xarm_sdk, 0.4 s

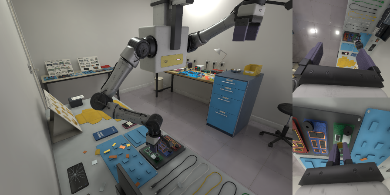R 286 -318 868, 0 -1 -100, 32 -95 1, 12. L 508 -52 1435, 0 0 -100, 0 -100 0, 94. Base. Camera 752 -704 1449, -74 54 -40, 59 80 -2
right.set_servo_cartesian([286.4, -318.1, 867.8, 179.7, 0.1, 18.5])
right.set_gripper_position(110)
left.set_servo_cartesian([508.0, -52.0, 1435.3, -180.0, 0.1, 0.0])
left.set_gripper_position(850)
base.move(0.0, 0.0, 0.0)

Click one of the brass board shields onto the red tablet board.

right.set_servo_cartesian([270.4, -245.4, 867.8, 180.2, 0.3, 50.8])
right.set_gripper_position(58)
left.set_servo_cartesian([507.9, -51.9, 1434.9, -180.0, 0.1, 0.0])
